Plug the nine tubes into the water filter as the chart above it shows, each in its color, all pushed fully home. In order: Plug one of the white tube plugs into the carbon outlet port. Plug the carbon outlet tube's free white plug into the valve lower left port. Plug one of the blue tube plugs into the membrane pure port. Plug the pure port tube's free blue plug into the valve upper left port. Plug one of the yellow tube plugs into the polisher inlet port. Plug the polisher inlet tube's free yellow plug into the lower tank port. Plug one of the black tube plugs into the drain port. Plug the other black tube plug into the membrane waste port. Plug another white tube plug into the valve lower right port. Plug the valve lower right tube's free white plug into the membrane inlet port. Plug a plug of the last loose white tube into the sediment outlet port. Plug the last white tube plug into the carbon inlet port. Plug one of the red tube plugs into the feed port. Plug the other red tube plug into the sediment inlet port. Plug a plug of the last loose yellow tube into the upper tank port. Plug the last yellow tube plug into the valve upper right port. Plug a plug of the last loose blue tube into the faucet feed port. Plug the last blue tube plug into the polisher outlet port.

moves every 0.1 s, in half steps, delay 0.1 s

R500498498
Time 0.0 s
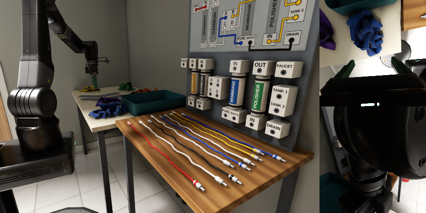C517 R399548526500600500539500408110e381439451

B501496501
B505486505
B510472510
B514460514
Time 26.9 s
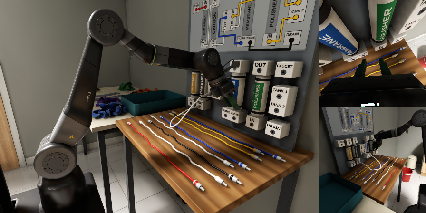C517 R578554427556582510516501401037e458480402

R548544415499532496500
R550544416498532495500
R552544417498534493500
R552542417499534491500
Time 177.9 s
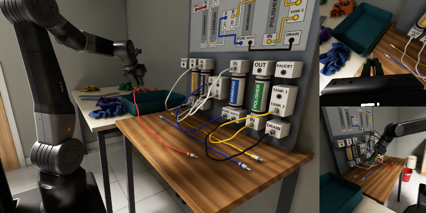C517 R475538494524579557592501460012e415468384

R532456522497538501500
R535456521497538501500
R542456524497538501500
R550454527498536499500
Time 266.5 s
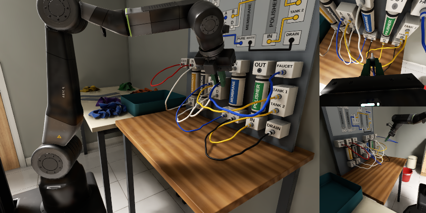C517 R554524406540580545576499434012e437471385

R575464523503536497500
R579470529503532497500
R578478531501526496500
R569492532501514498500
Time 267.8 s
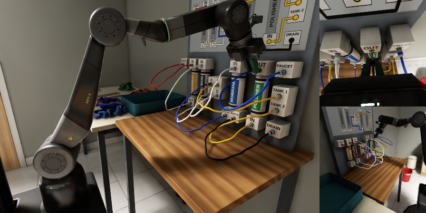C517 R587516420555577532550500413012e462480395

R510496508
R513498511
R514498509
R508498507
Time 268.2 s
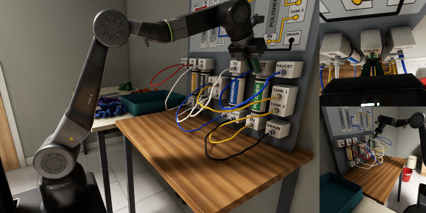C517 R589515421555577532550500413012e465481396

hold
hold
hold
R510500508501500496500
R519504513502500494500
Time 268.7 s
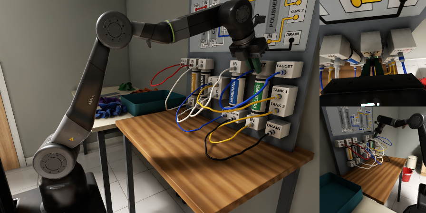C517 R590515422555578531550500413012e466482396

R527504519505500493500
R534506523
R531506520502500494500
R531506520503500492500
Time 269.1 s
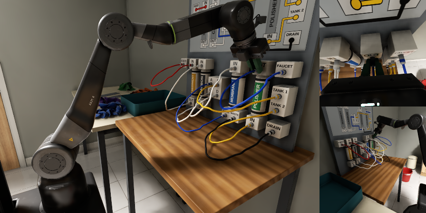C517 R591515422555577532550500413012e468483397

R520504514502500494500
R509502505501500498500
R499500502500500500500
R494498498
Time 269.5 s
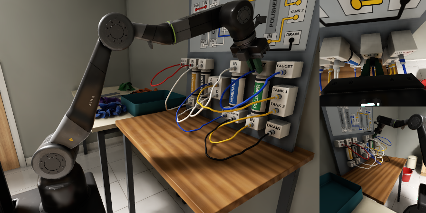C517 R591515422555577532550500413012e468483397

hold
R496498501499500502500
hold
hold
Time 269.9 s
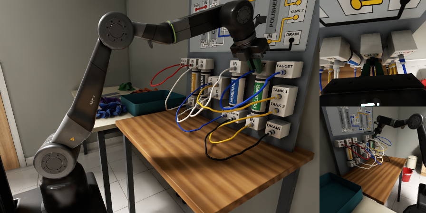C517 R591515422555577532550500413012e467482397

R494498500500500500514
hold
R494498498
hold
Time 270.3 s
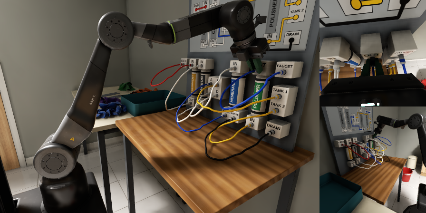C517 R591515422555577532550500413012e467482396

hold
hold
R496496499
R482484491
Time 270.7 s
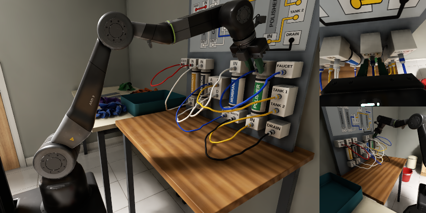C517 R591515422555577532550500413026e467482396

R464472483500500500507
R441460470
R423456459500500500518
R413458451
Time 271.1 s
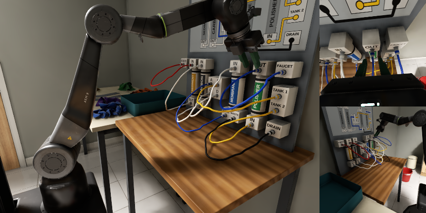C517 R582509417555577532550500413043e459478394

R412464451498500499510
R412466451
R415468454499500502506
R431474462
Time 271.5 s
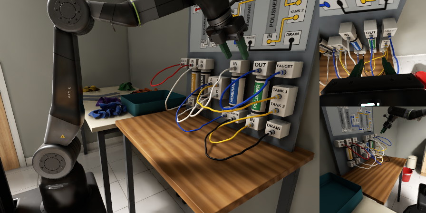C517 R563501406556577531550500413061e440471388

R452480474
R475490487
hold
hold
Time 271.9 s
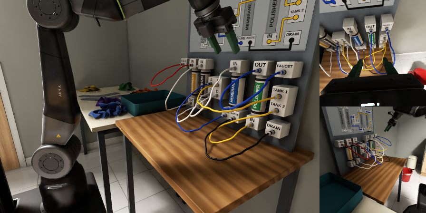C517 R554498401555577531550500413060e430469385

hold
hold
hold
hold
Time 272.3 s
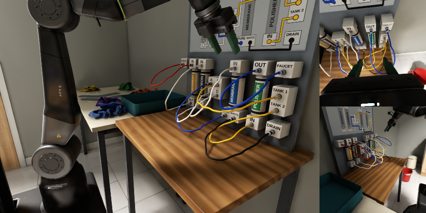C517 R554498401555577531550500413060e430469385

hold
hold
hold
hold
